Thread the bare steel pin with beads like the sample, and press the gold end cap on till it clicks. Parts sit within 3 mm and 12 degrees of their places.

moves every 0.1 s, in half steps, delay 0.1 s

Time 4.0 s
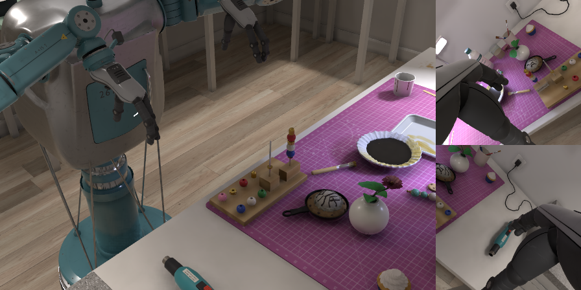C535 R451639465500600500574500433096t515488623i521606624m504606625e382611431 L509634539500600500426500567096t515512623i521394624m504394625e531615609

hold
Lm500502500
Li498500500m500519499
Li496500500m500544485
Li495500500m501555462
Lm502542456
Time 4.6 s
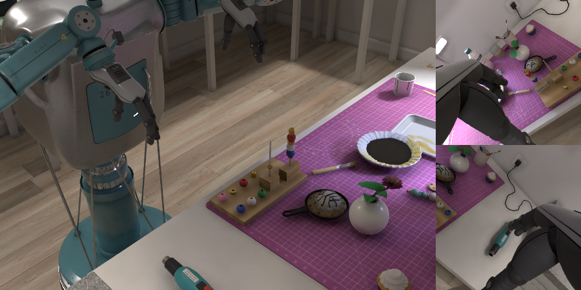C535 R451639465500600500574500433096t515488623i521606624m504606625e382611431 L509634539500600500426500567081t515512623i518394624m504438610e531615609

Li498500500m502519468
Lm501505486
Lm500501494
Li500501500m500500495
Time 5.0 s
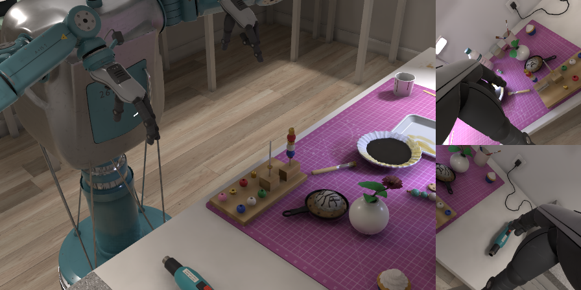C535 R451639465500600500574500433096t515488623i521606624m504606625e382611431 L509634539500600500426500567072t515512623i516395624m506457578e531615609

L508508490500504500500t500494501i500506501
L522518475500512500500t500489501i500511501m500500498e498506513
L537530458500522500500t500488501i499515498e499514516
L546540444500530500500t500489499i499514492e501526506
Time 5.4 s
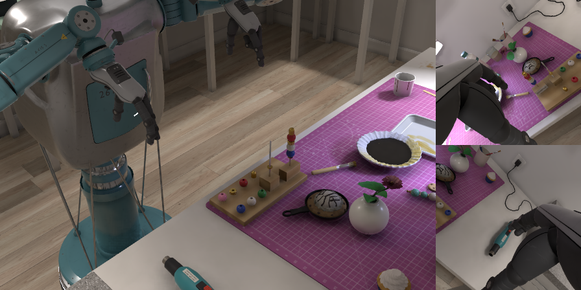C535 R451639465500600500574500433096t515488623i521606624m504606625e382611431 L513637534500600500432500573056t515502624i515407625m506457574e531616611

L553546435500534500500t500489493i500513485e504542491
L556548430498536500500t500487486i501511485
L551544437498532498500t500489484i501510490
L543536449498526498500t501491488i501503496
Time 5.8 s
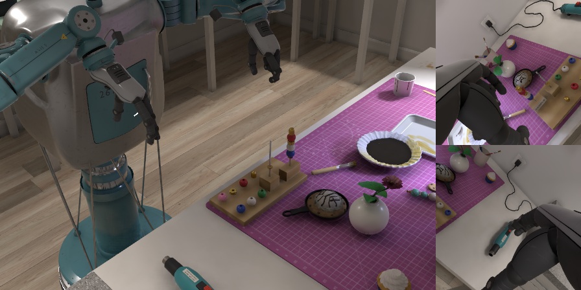C535 R451639465500600500574500433096t515488623i521606624m504606625e382611431 L523646522499600501449499586034t516488615i516422609m506457574e532623609

L528526466498518498500i500503499
L515514481498510500500t500497498i500502500
L507504493t500498499i500500501
Lt500495499i501504499m500500499
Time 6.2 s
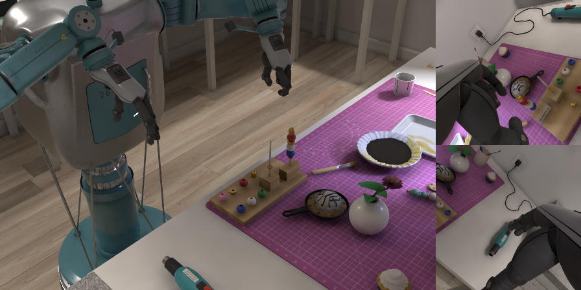C535 R451639465500600500574500433096t515488623i521606624m504606625e382611431 L529650516500600500459500591025t516481606i516426608m506457574e532627605

L500500500t500498500i500501500m500500501
Lt500497500i500504499m500500499
Lt500502501i500499501m500500501
L494512489t500501500i500501500
L486528472t500501500i500499500
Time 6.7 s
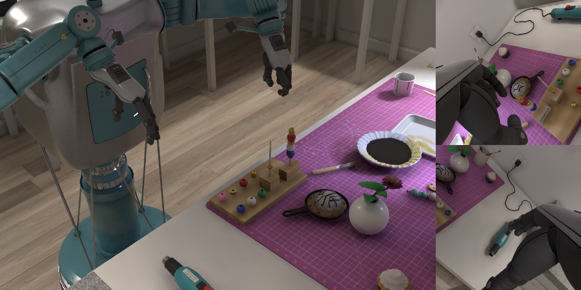C535 R451639465500600500574500433096t515488623i521606624m504606625e382611431 L529650516500600500459500591020t516478606i517429607m506457574e532627606

L476546452t500499500i500499500
L470562439
L466570431
L466572429
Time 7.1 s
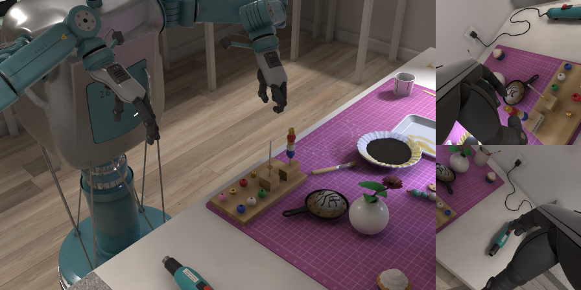C535 R451639465500600500574500433096t515488623i521606624m504606625e382611431 L523661505499600500459500591021t516478606i517428607m506457575e532633593

L464572428
L464570428
L466570429e481530432
L466570429
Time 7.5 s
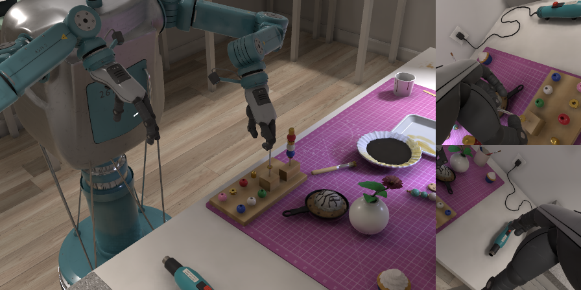C535 R451639465500600500574500433096t515488623i521606624m504606625e382611431 L516676489499600500459500591021t516478606i517428607m506457575e529641578

L464570430
L464570430
L469566437
L473558446
